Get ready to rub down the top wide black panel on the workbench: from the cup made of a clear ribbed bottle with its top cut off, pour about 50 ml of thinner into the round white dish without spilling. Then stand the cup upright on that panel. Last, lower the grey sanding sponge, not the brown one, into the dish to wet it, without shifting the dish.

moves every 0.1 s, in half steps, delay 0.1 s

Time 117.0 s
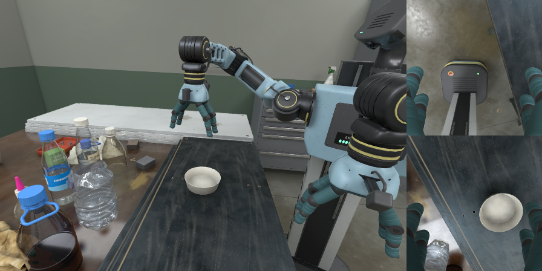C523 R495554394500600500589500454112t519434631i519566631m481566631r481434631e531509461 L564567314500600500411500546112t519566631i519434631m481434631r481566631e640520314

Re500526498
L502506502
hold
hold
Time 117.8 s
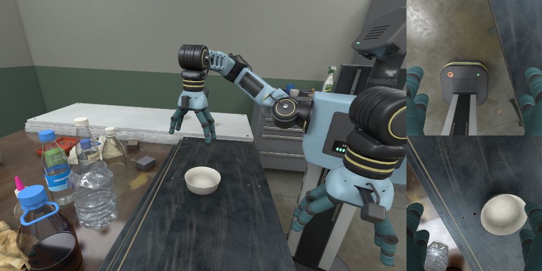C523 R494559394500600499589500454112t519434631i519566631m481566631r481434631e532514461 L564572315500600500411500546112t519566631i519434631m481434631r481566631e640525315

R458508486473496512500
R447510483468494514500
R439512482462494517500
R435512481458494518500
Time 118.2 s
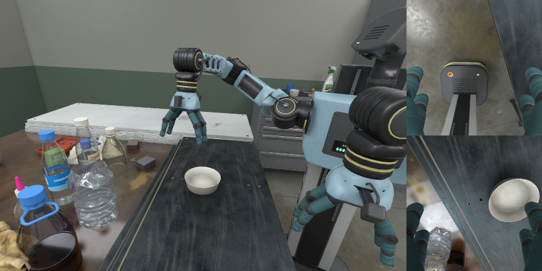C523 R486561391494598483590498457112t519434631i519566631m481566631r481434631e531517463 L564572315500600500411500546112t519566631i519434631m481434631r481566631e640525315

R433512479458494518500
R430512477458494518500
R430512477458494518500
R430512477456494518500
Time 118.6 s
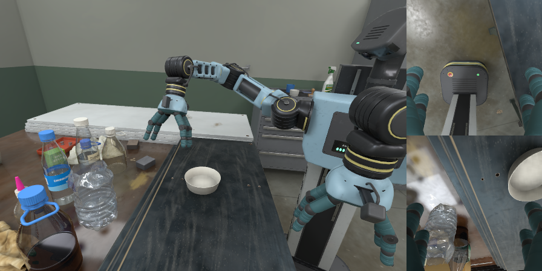C523 R476563388487592463592497460112t519434631i519566631m481566631r481434631e531523466 L564572315500600500411500546112t519566631i519434631m481434631r481566631e640525315

R431514479456494518500
R431514479456494518500
R431514479456494518500
R428514477456494518500
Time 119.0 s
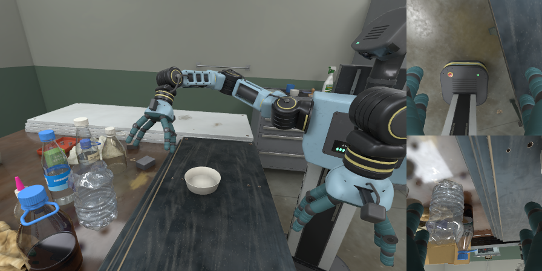C523 R462565383481577439594496466112t519434631i519566631m481566631r481434631e530529468 L564572315500600500411500546112t519566631i519434631m481434631r481566631e640525315

R428514477456496520500
R430514477458496520500
R432514477458496518500
R435514479460496518500
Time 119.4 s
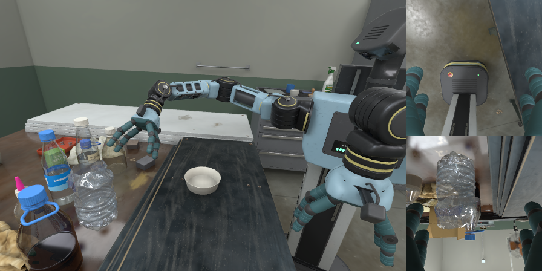C523 R452567379477560423595497469112t519434631i519566631m481566631r481434631e526537466 L564572315500600500411500546112t519566631i519434631m481434631r481566631e640525315

R441512482464496515500
R449510485470498514500
R464506489479498511500
R477502493485500508500
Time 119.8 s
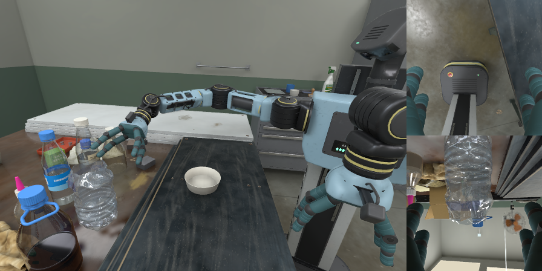C523 R440569375475539411596499473112t519434631i519566631m481566631r481434631e521544462 L564572315500600500411500546112t519566631i519434631m481434631r481566631e640525315

hold
hold
R502498500498500500500
hold
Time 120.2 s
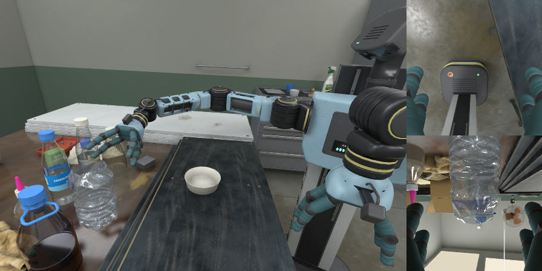C523 R438569374475534410596500473112t519434631i519566631m481566631r481434631e520545460 L564572315500600500411500546112t519566631i519434631m481434631r481566631e640525315

hold
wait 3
R506496501
hold
hold
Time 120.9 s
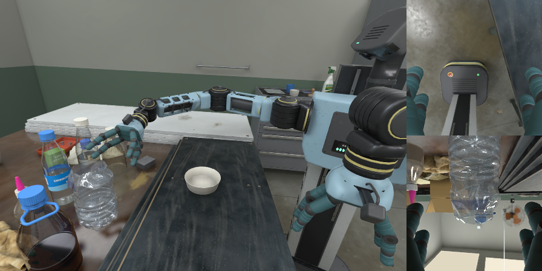C523 R438569374475534409596500473112t519434631i519566631m481566631r481434631e520545460 L564572315500600500411500546112t519566631i519434631m481434631r481566631e640525315

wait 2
R501502494t500503501i500496501m500496501r500504501
R498508486t500509503i500486504m500486504r500514504
R494520471t500504501i500493502m500493502r500507502
R490528457t500511503i500483504m500483504r500517504
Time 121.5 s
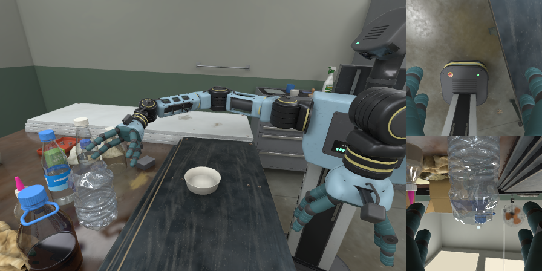C523 R438570374475534409596500473112t519435632i519564632m481564632r481436632e520545460 L564572315500600500411500546112t519566631i519434631m481434631r481566631e640525315

R487536447t500496498i500507497m500507497r500493497
R486542441i500508497m500508497r500492497
R488540443
R489536449
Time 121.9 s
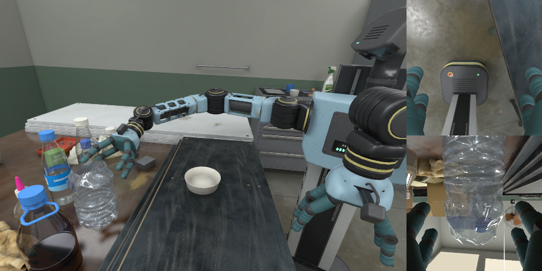C523 R436576365475534409596500474103t519439632i519559633m481558633r481441633e516547453 L564572315500600500411500546112t519566631i519434631m481434631r481566631e640525315

R492528457
R493524467
R497516476
R498510484
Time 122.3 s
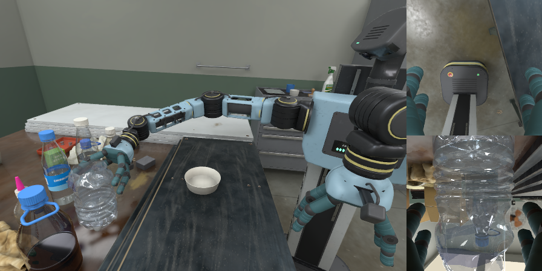C523 R434581357475534409596500473111t519436631i519563631m481563631r481437631e512548446 L564572315500600500411500546112t519566631i519434631m481434631r481566631e640525315

hold
hold
hold
hold
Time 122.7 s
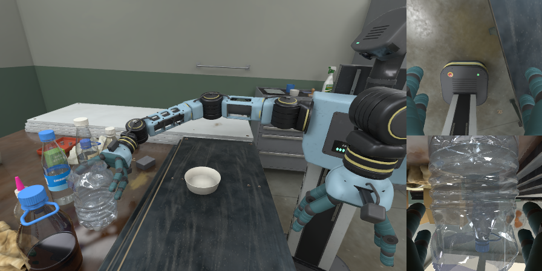C523 R433583355475534409596500473111t519436631i519564631m481563631r481436631e512549444 L564572315500600500411500546112t519566631i519434631m481434631r481566631e640525315

Rt500505500i500495500m500495500r500505500
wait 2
Rt500504500i500496500m500496500r500504500
Rt500504500i500496500m500496500r500504500
Rt500504500i500496500m500496500r500504500
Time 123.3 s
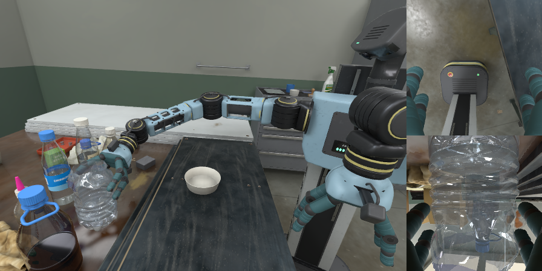C523 R433583355475534409596500473099t519443631i519558631m481558631r481442631e512549444 L564572315500600500411500546112t519566631i519434631m481434631r481566631e640525315

Rt500504500i500496500m500496500r500504500
Rt500504500i500496500m500496500r500504500
Rt500504500i500496500m500496500r500504500
Rt500504500i500500499m500496500r500504500
Rt500499500i500501500m500496500r500504500
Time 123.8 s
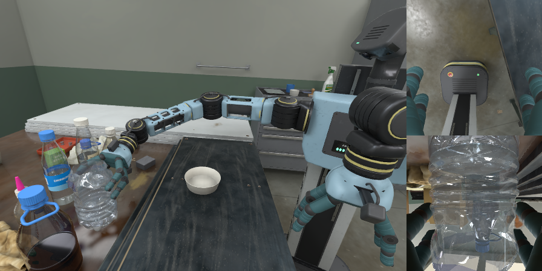C523 R433583355475534409596500473089t519448631i519553631m481552631r481448631e512549444 L564572315500600500411500546112t519566631i519434631m481434631r481566631e640525315

Rt500499500i500499500m500501500r500499500
Rt500506501i500490502m500492501r500508501
Rt500513501i500480502m500482501r500518501
Rt500517500i500474500m500475500r500525500
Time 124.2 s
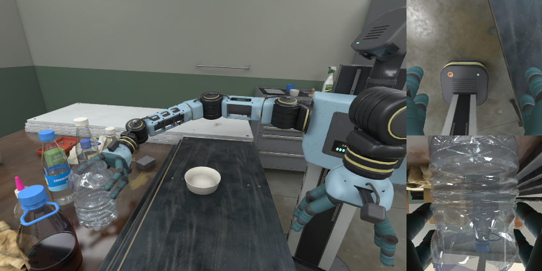C523 R433583355475534409596500473087t519449632i519552631m481550632r481449632e512549444 L564572315500600500411500546112t519566631i519434631m481434631r481566631e640525315

hold
hold
hold
hold
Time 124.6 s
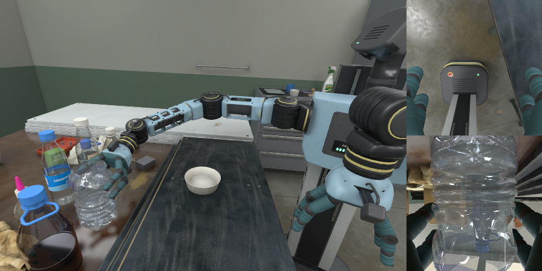C523 R433583355475534409596500473082t519452631i519550632m481548632r481452632e512549444 L564572315500600500411500546112t519566631i519434631m481434631r481566631e640525315

R504494499
R504490499
R502478500
R502462502
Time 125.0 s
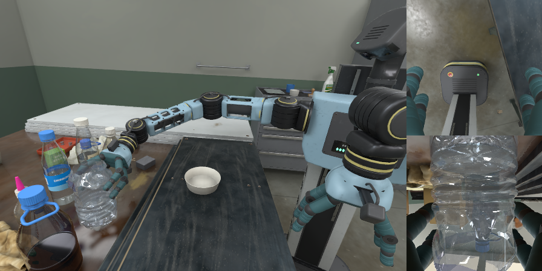C523 R433583355475534409596500473082t519452631i519550632m481548632r481452632e512549444 L564572315500600500411500546112t519566631i519434631m481434631r481566631e640525315

R504442501
R506428501
R508416501500496502500
R511410505501494504500
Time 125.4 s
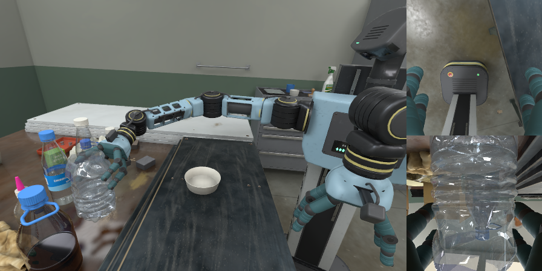C523 R433575355475534409596500473082t519452631i519550632m481548632r481452632e512548446 L564572315500600500411500546112t519566631i519434631m481434631r481566631e640525315

R519416508503488508500
R528428510504484512500
R538446511504476516500
R546462514505470520500
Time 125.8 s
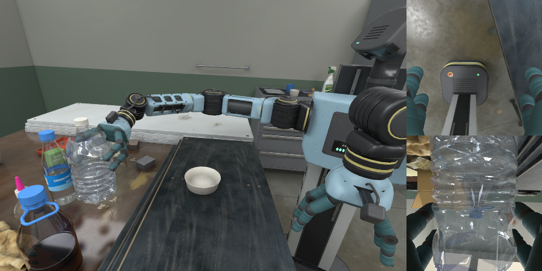C523 R436561356480535409598505480082t519452631i519550632m481548632r481452632e513546447 L564572315500600500411500546112t519566631i519434631m481434631r481566631e640525315

R552476515505466524500
R557486517505462525500
R559490518507460525500
R561492518507458525500
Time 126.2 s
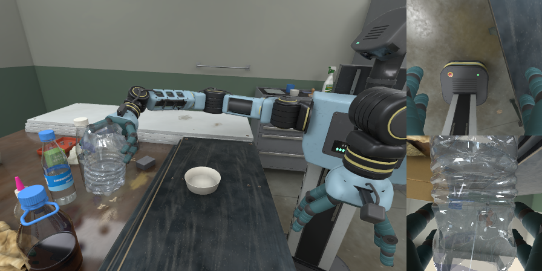C523 R443558358491536407599516496082t519452631i519550632m481548632r481452632e514546449 L564572315500600500411500546112t519566631i519434631m481434631r481566631e640525315

R561494518508460527500
R563494518508460527500
R563494518508460527500
R561494516507458525500
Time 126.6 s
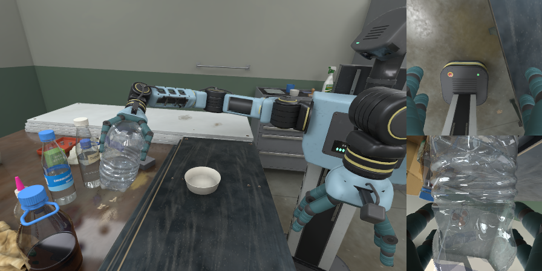C523 R454557361508540409592532522082t519452631i519550632m481548632r481452632e515546451 L564572315500600500411500546112t519566631i519434631m481434631r481566631e640525315

R561494516507458525500
R561494516507458525500
R561494518508460527500
R561494518508460527500
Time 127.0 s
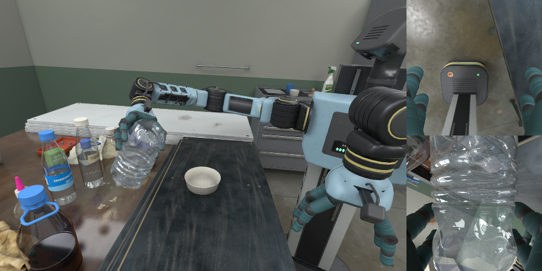C523 R463557364521546413581541541082t519452631i519550632m481548632r481452632e515545452 L564572315500600500411500546112t519566631i519434631m481434631r481566631e640525315

R561494518508460527500
R561494516507460525500e498506500
R558496514506462527500
R554500513506466527500
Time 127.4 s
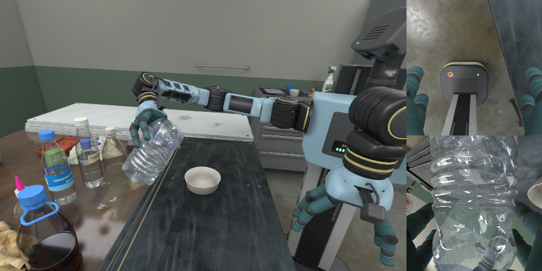C523 R474556367533554423560551561082t519452631i519550632m481548632r481452632e516545453 L564572315500600500411500546112t519566631i519434631m481434631r481566631e640525315

R548504512502472528500
R540510513500478530500
R534516510496484531500
R525522509494490533500
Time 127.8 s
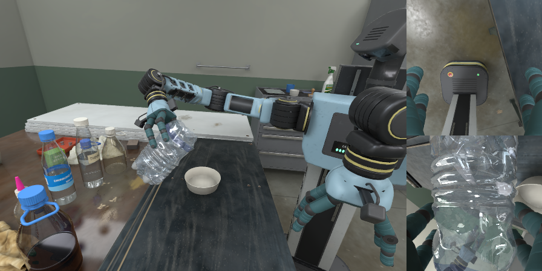C523 R481558369535561429541559570082t519452631i519550632m481548632r481452632e517546456 L564572315500600500411500546112t519566631i519434631m481434631r481566631e640525315

R521528507492494533500e523512535 Le496502501
R517530506490498534500
R515532504490500534500
R515532504490500534500
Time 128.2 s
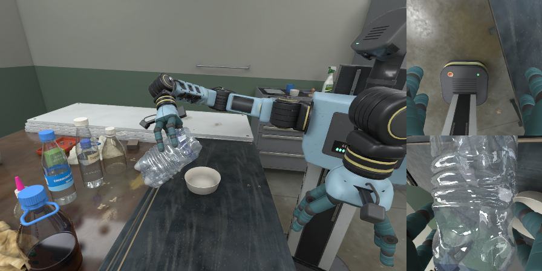C523 R484563370525564427527568568082t519452631i519550632m481548632r481452632e521547462 L564572315500600500411500546112t519566631i519434631m481434631r481566631e640525315

R515530504490500532500
R513526506490500530500
R511524505491500525500
R509518505493500521500
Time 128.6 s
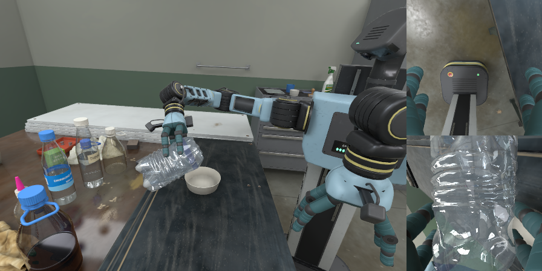C523 R485568370514563423514575564082t519452631i519550632m481548632r481452632e527549468 L564572315500600500411500546112t519566631i519434631m481434631r481566631e640525315

R508512503496500515500
R506508503497500510500
hold
hold
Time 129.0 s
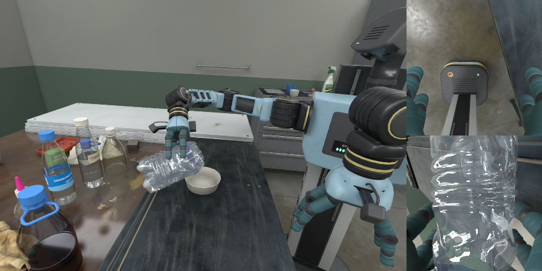C523 R486571370509562422508578562082t519452631i519550632m481548632r481452632e530550471 L564572315500600500411500546112t519566631i519434631m481434631r481566631e640525315

hold
hold
R502496500498500502500
R504496499499500506500
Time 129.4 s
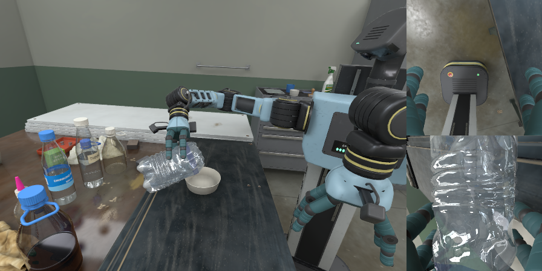C523 R486571370508562422507578562082t519452631i519550632m481548632r481452632e530550471 L564572315500600500411500546112t519566631i519434631m481434631r481566631e640525315

R504496501497500508500
R504496501497500510500
R504494503496500513500
R506494503496500513500t500516500i500475499m500476499r500524499
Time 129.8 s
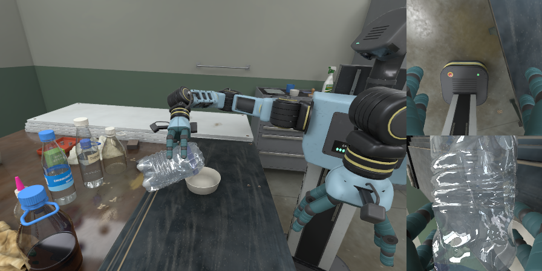C523 R486571370506561421504579561082t519452631i519550632m481548632r481452632e531550472 L564572315500600500411500546112t519566631i519434631m481434631r481566631e640525315

R506500503494500515500
R506504501494500515500
R506504501496500515500
R506500501496500515500
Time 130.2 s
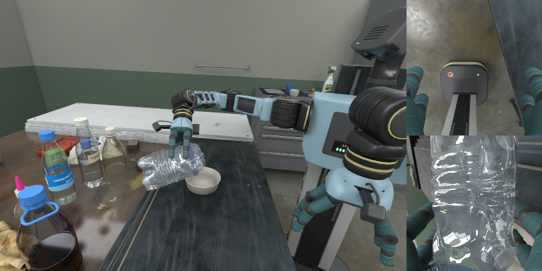C523 R486571370501559419498581559082t519452631i519550632m481548632r481452632e533551474 L564572315500600500411500546112t519566631i519434631m481434631r481566631e640525315

R506498503496500513500
R506496503496500513500
R506496503497500510500
R504496501497500508500
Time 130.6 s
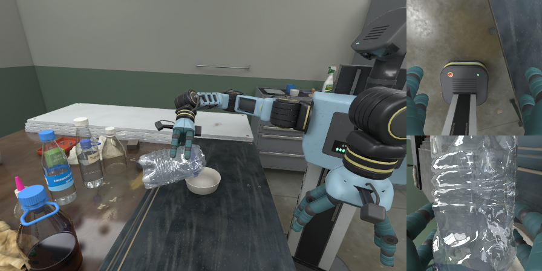C523 R487571370497557418492582557082t519452631i519550632m481548632r481452632e535551475 L564572315500600500411500546112t519566631i519434631m481434631r481566631e640525315

R504496501
hold
hold
R504496501499500504500
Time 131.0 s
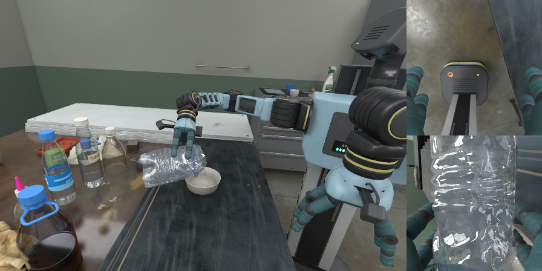C523 R487571371495557418490582557082t519452631i519550632m481548632r481452632e536551476 L564572315500600500411500546112t519566631i519434631m481434631r481566631e640525315

hold
R504496501499500506500
hold
R504498501499500504500
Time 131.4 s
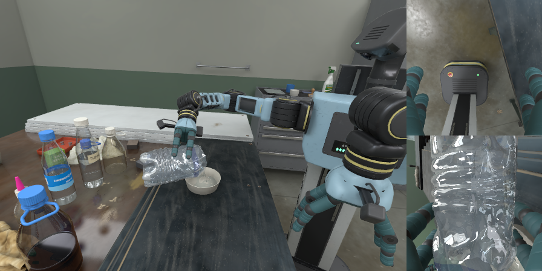C523 R487571371494556417488582556082t519452631i519550632m481548632r481452632e537551476 L564572315500600500411500546112t519566631i519434631m481434631r481566631e640525315

hold
hold
hold
hold
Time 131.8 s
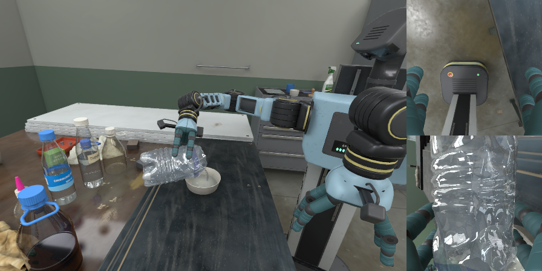C523 R487571371493555417487582556082t519452631i519550632m481548632r481452632e537552477 L564572315500600500411500546112t519566631i519434631m481434631r481566631e640525315

hold
hold
hold
hold
